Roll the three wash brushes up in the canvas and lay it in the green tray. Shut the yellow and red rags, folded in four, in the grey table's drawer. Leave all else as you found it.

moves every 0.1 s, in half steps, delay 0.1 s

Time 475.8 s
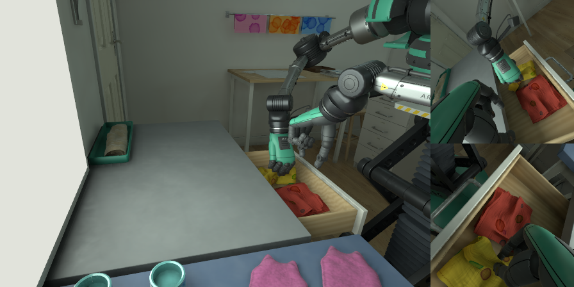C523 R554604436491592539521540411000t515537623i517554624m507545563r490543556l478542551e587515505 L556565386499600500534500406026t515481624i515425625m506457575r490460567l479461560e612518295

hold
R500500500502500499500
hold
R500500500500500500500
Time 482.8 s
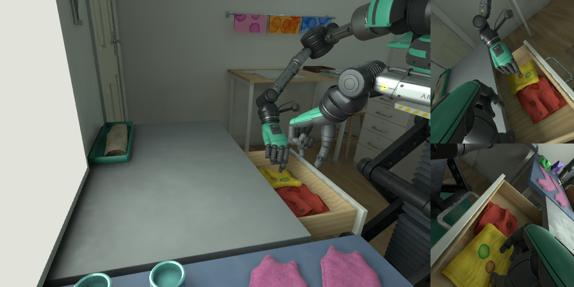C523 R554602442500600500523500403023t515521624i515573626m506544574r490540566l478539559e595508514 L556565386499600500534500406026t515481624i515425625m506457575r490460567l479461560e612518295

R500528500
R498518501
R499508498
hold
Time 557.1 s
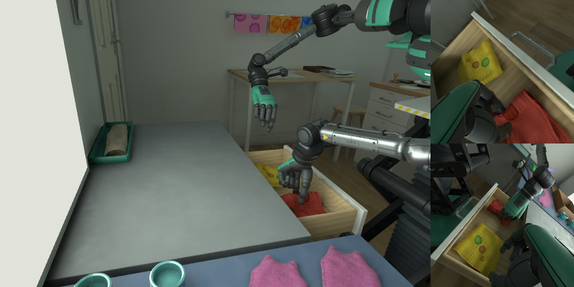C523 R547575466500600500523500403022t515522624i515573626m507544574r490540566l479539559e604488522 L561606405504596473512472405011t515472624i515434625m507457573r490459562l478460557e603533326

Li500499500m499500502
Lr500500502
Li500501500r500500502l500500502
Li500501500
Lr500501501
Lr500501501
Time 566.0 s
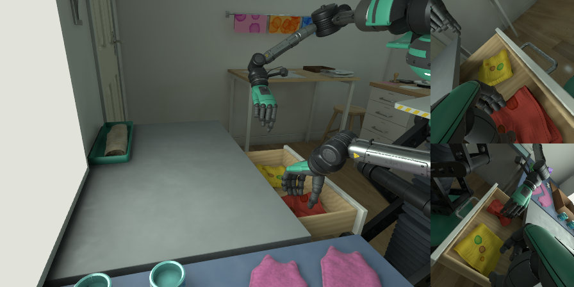C523 R547575466500600500523500403022t515522624i515573626m507544574r490540566l479539559e604488522 L563603399500600500523500403043t515482624i521424626m504424625r488423622l472421609e615535310

L499512503
L500510504
L500510504
L499510503
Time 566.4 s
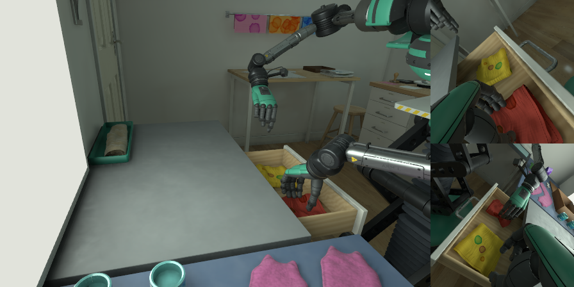C523 R547575466500600500523500403022t515522624i515573626m507544574r490540566l479539559e604488522 L563605400500600500523500403043t515482624i521424626m504424625r488423622l472421609e614536312

L500510504
L498510505
L498510505
L500510504
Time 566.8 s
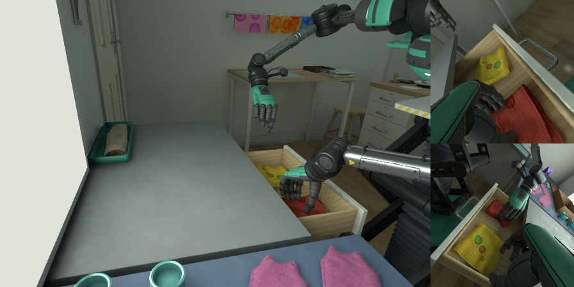C523 R547575466500600500523500403022t515522624i515573626m507544574r490540566l479539559e604488522 L562607401500600500523500403043t515482624i521424626m504423625r488423622l472421609e614537313

L500510504
L499512503
L501512502m499500500
L501512502
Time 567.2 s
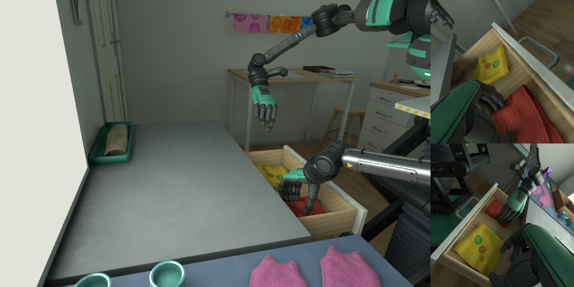C523 R547575466500600500523500403022t515522624i515573626m507544574r490540566l479539559e604488522 L562609402500600500523500403043t515482624i521424626m504424625r488423622l472421609e614538314

L500512500
L501498497
L501496497i501498500
hold
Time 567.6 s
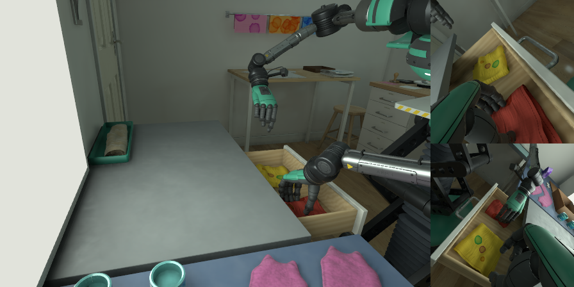C523 R547575466500600500523500403022t515522624i515573626m507544574r490540566l479539559e604488522 L562609402500600500523500403043t515482624i521424625m504424625r488423622l472421609e614538314

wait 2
Lm501499501
L500498500t500502500i500497500m501497501r500498500l500498500
L499492498
L499484498i499498500m500497500
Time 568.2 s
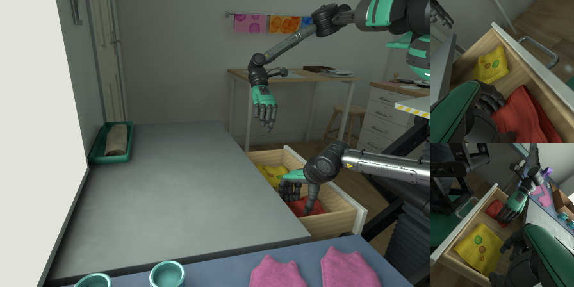C523 R546575466500600500523500403022t515522624i515573626m507544574r490540566l479539559e604488522 L562609402500600500523500403047t515484624i522421625m504422626r488422622l472419609e614537314

L500470500i499500500m500498500
L500460500t500504500i500497500m500497499r500496500l500497500
L498454496t500507500i500495500m500495499r500493500l501496500
L498452492t500506500r500494500l501496500
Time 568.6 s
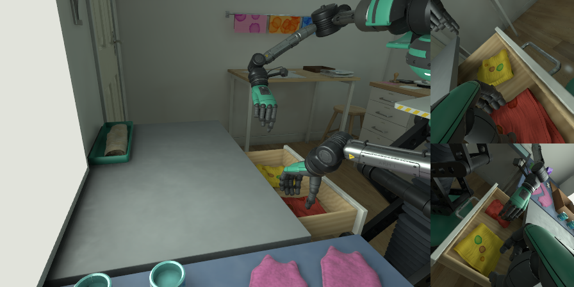C523 R547575466500600500523500403022t515522624i515573626m507544574r490540566l479539559e604488522 L562600401500600500523500403056t515488624i521418625m504417625r488417622l472416609e614536312

L497452488l500497500
L495454485499498498500
L494456483499496498500
L492456479
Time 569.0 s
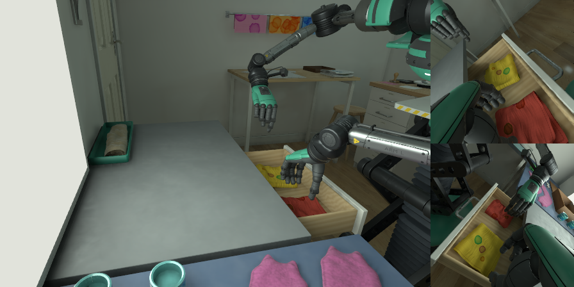C523 R547575466500600500523500403022t515522624i515573626m507544574r490540566l479539559e604488522 L561591399500600500525500403060t515490624i521416625m504416625r488415622l472413609e613532308

L492458479500498500500
L492458479500496500500
L492458479
L492456479500496500500
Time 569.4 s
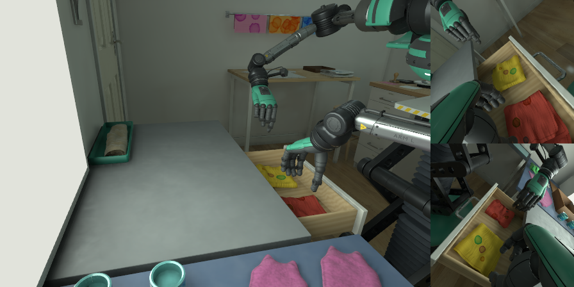C523 R547575466500600500523500403022t515522624i515573626m507544574r490540566l479539559e604488522 L559582394500600500527500404060t515490624i521416625m504416625r488415622l472413609e613529304

L494456478
L492456479500496500500
L492458479
L493464481502496499500
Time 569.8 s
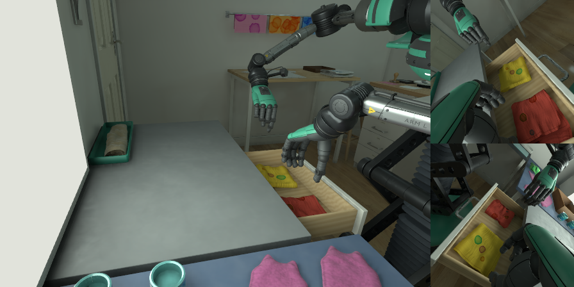C523 R547575466500600500523500403022t515522624i515573626m507544574r490540566l479539559e604488522 L558573390500600500529500404060t515490624i521416625m504416625r488415622l472413609e613526300

L496472487
L497484490e496486491
Le494490496
L500498500
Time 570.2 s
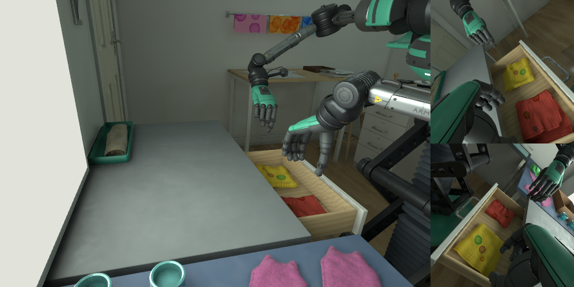C523 R546575466500600500523500403022t515522624i515573626m507544574r490540566l479539559e604488522 L557569388500600501530500405060t515490624i521416625m504416625r488415622l472413609e613523298

hold
hold
R504500500498504501500t500503500i500495500
R509500500496508500500t500505500i500494500
R518500500493516499500i500493500
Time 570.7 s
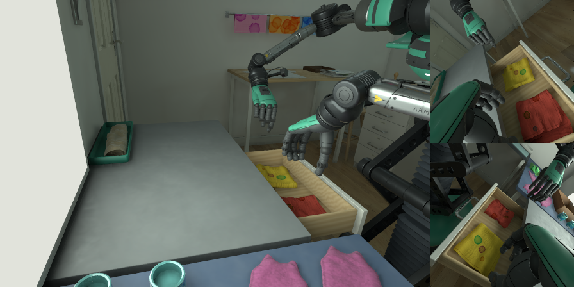C523 R547575466500600498520499402018t515524624i515569626m507544574r490540566l479539559e605487522 L557569388500600501530500405060t515490624i521416625m504416625r488415622l472413609e613523298

R524498499489522501500t499504500i500494500
R529498499487526502500t499504500
R529500499487528502500t500504500
R529500499487528500500i501496499
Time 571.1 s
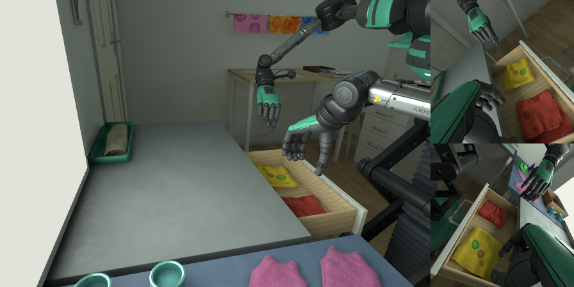C523 R552574466499600492505492400011t515528624i515564626m507544574r490540566l479539559e610479523 L557569388500600501530500405060t515490624i521416625m504416625r488415622l472413609e613523298

R530500501487528500500i500500499
R531500500487528500500
R531500500487528502500
R529500499487528502500
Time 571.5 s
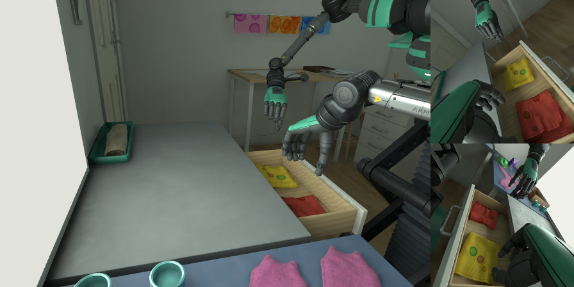C523 R559574465495598482482481403008t515530624i515563625m507544575r490540566l479539559e615472524 L557569388500600501530500405060t515490624i521416625m504416625r488415622l472413609e613523298

R530504498487528502500t500502500i500499500
R530508498485526505500t500504500i500497501
R530510498482524509500t500504500
R531512496483522511500t500504500i501496500
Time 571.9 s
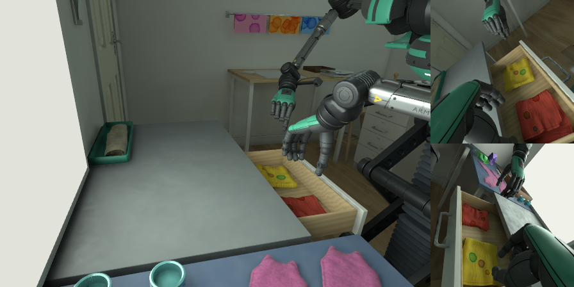C523 R564575465489596474467472410005t515533624i515562626m507544575r490540566l479539559e622472525 L557569388500600501530501405060t515490624i521416625m504416625r488415622l472413609e613523298

R531514496484522512500
R531514496482522513500t500505499i501493498m500500499r500500499
R533514495481522511500t500501500i500498500m499500500r500500501
R533516495481522511500t500504499i500496499m500500499r500500499e519524502
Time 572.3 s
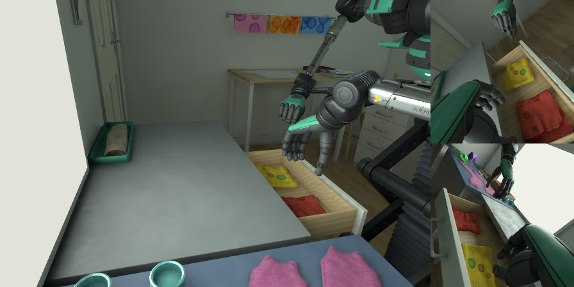C523 R570578464475590465456458421000t515537624i516556625m507544574r490540566l479539559e630476525 L557569388500600501530501405060t515490624i521416625m504416625r488415622l472413609e613523298

R532516493481522511500t501512496i502490496m500500497r500500498l500500498e505522502
R530516494482522513500t500501500i500499500m501500500r500500499l500501500e490520503
R531516496484522512500t501506498i501494498m500500499r500500499l500500499e474520502
R531516496484522512500t500499500i500501500m500500497r500500497l501500497e458526501
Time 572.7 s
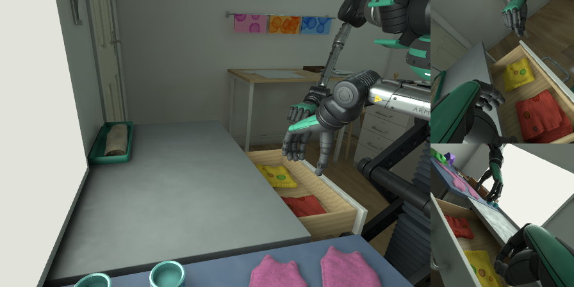C523 R576581462461582459448444436000t515540623i517554624m507544573r490540565l479539559e629480526 L557569388500600501530500405060t515490624i521416625m504416625r488415622l472413609e613523298

R530518494483522511500t500499501i500502501m499500501r500500501l500500501e439534499
R526518494484522512500t500500501i500501500m499500500r500501500l500501500e415546490
R524524495484522512500t499498501i499503501m500500503r500500503l500500503e399562480
R522532494485522514500t500503501i500498501e399584467
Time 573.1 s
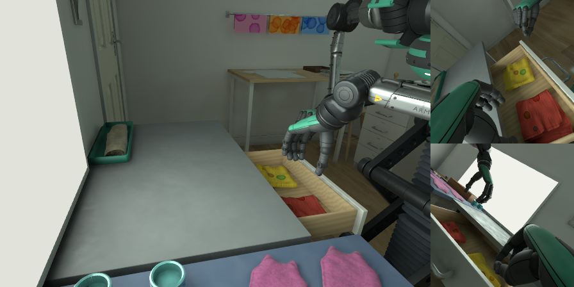C523 R581584461448573457445432452000t515540624i517554624m506544573r490540564l479540558e612490524 L557569388500600501530500405060t515490624i521416625m504416625r488415622l472413609e613523298

R518538491488520517500t500504500i500499501e416598456
R514544488491520518500t500504500i500496500e442606450
R512548488489520519500t500504499i500496499e468606449
R509550487489522519500t501511496i502489496m500500498r500500498l500500498e494602452
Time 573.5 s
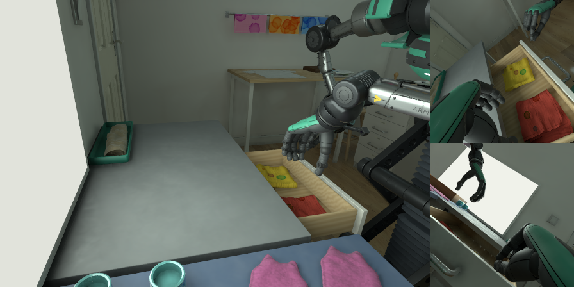C523 R584593459432561460448421468000t515542625i516554626m506544574r490540566l479539560e599511514 L557570388500600501530500405060t515490624i521416625m504416625r488415622l472413609e613523298

R505548487490520516500t501513495i502487495m500500497r500500497l501500497e512590456
R497544488494514510500t501505499i501496499m500500497r500500497e518564469
R491538491m500500497r500500497l501500497e517538480
R491530495t501503499i501497499m500500497r500500497e515520490
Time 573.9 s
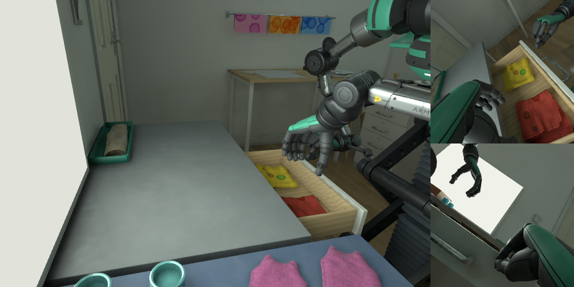C523 R584602458423553464452415478000t515543624i516554626m506544571r490540563l479539557e602525507 L557569388500600501530500405060t515490624i521416625m504416625r488415622l472413609e613523298

R492520497500500500500i501496498m500500497r500501498l500501498e512512497
Rt500504498
Rr500501499
Ri500496499
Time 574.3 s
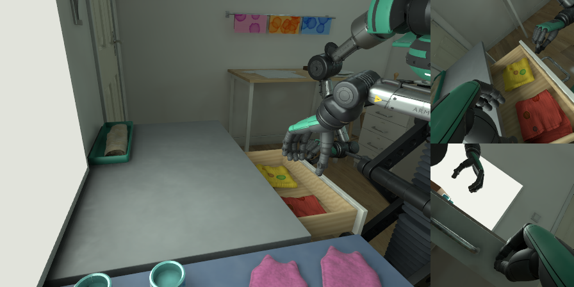C523 R583605457423553465452415478000t515542624i517554625m506544568r490541561l479540555e604527507 L557570388500600501530500405060t515490624i521416625m504416625r488415622l472413609e613523298

hold
hold
R497500499
R495500498t501503499
R492500497i501496499e507496505
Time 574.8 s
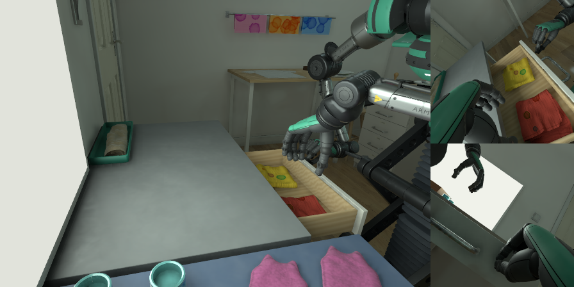C523 R583605457423553465452415478000t515542624i516554626m506544568r490541560l479540555e603527507 L557569388500600501530500405060t515490624i521416625m504416625r488415622l472413609e613523298

R492500497e511494508
R491498500e510496506
R491498500e507496505
R490498498e504496505
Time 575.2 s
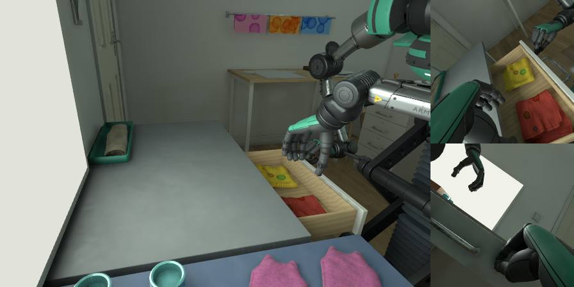C523 R581605457423553465452415478000t515542624i517553626m506544568r490541560l479540555e605526508 L557569388500600501530500405060t515490624i521416625m504416625r488415622l472413609e613523298

R489500496t500504498i500498499e504498503
R488500497
R485502496
R480502496
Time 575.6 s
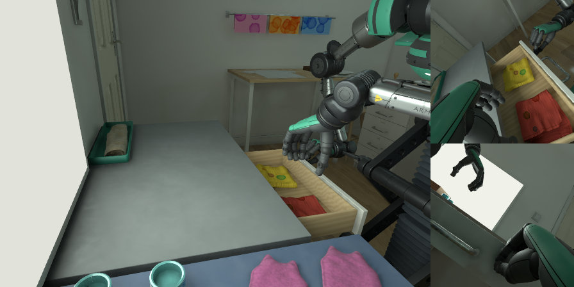C523 R580605456423553464452415478000t515540624i517550624m506544568r490541560l479540555e606526509 L557569388500600501530501405060t515490624i521416625m504416625r488415622l472413609e613523298

R475502494t500505498i500501500
R468502493i500503501
R465502493 L497500499
R463502492t501506498
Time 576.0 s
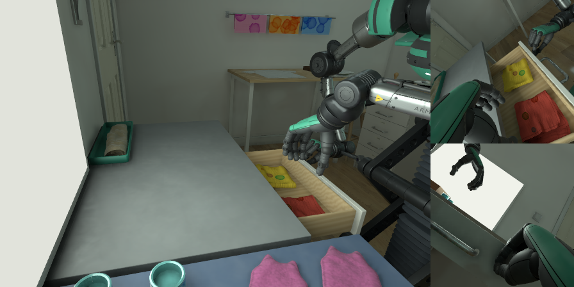C523 R577605456423553464452415478000t514538624i518548623m506544568r490541560l479540555e605525509 L557569388500600501530501405060t515490624i521416625m504416625r488415622l472413609e613523298

R463502492
R463502492t501505498i500504502
R463502492t500505498
R463502492i500505502
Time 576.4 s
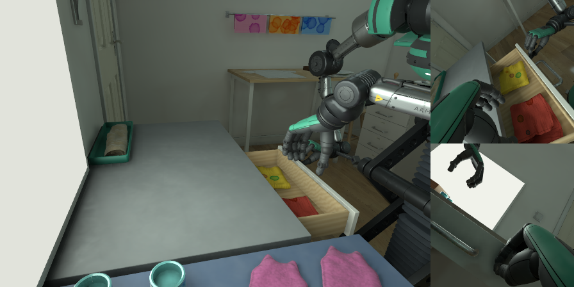C523 R573605455423553464452415478000t515538624i518548623m506544568r490541560l479540555e604524508 L557569388500600501530501405060t515490624i521416625m504416625r488415622l472413609e613523298

R463502492t500505498
R463502492
R463502492
R463502492
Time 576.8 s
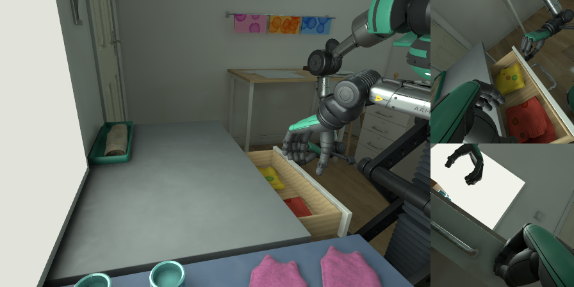C523 R568605453423553464452415478000t515537624i518548623m506544568r490541560l479540555e603524508 L557569388500600501530501405060t515490624i521416625m504416625r488415622l472413609e613523298

R463502492i500506502
R463502492t500505498
R463502492t500504498i500507502
R464502491
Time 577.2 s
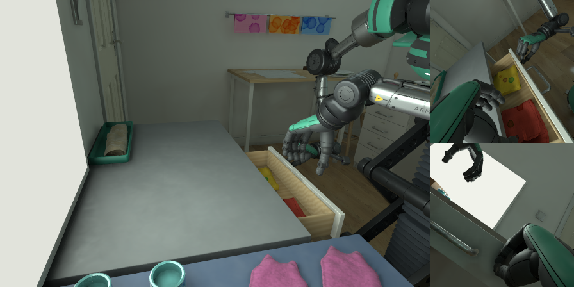C523 R563605452423553464452415478000t515537623i519548623m506544568r490541560l479540555e602524508 L557569388500600501530501405060t515490624i521416625m504416625r488415622l472413609e613523298

R464502491
R463502492t500504499
R463502492
R463502492i499508503
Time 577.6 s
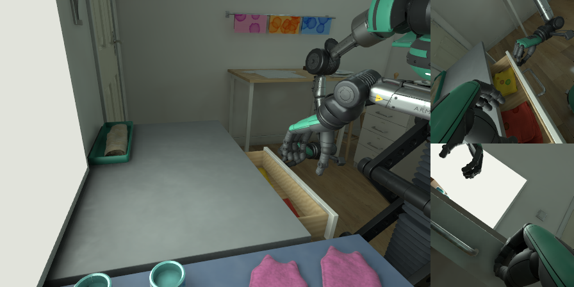C523 R558605451423553464452415478000t515537623i519547622m506544568r490541560l479540555e601524507 L557569388500600501530501405060t515490624i521416625m504416625r488415622l472413609e613523298

R463502492e484502490
R463502492
R463502492
R463502493
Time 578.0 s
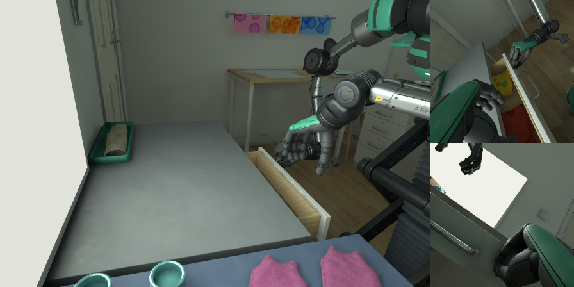C523 R553605450423553464452415478000t515537623i519548622m506544568r490541560l479540555e599524506 L557569388500600501530501405060t515490624i521416625m504416625r488415622l472413609e613523298

R463502493t500503499
R463502492i500508503
R463502492
R463502493
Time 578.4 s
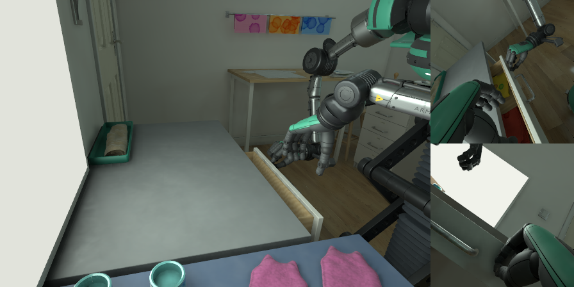C523 R548605449423553464452415478000t515537623i519548623m506544568r490541560l479540555e597524506 L557569388500600501530501405060t515490624i521416625m504416625r488415622l472413609e613523298

R465502493
R466502494
R469502495
R471502494
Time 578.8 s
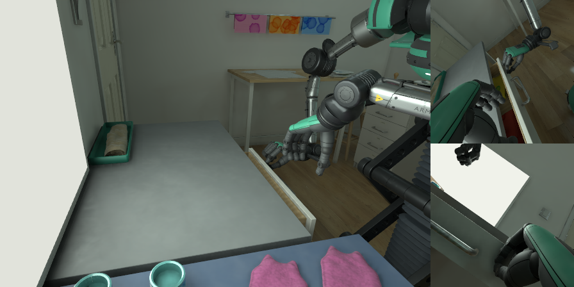C523 R544605448423553464452415478000t515537623i519548623m506544568r490541560l479540555e596524505 L557569388500600501530501405060t515490624i521416625m504416625r488415622l472413609e613523298

R473502495
R478502495
R480502496
hold
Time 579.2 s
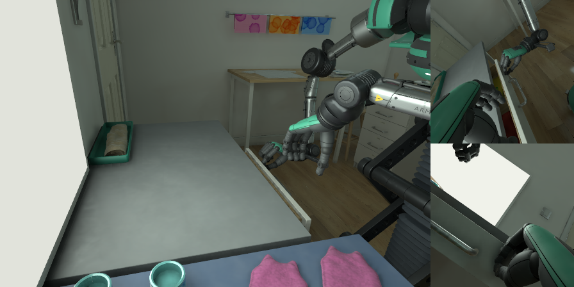C523 R541605447423553464452415478000t515537623i519548623m506544568r490541560l479540555e596524504 L557569388500600501530501405060t515490624i521416625m504416625r488415622l472413609e613523298

hold
R486502498
hold
hold
hold
Ri500509503
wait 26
R486502498
R480502496
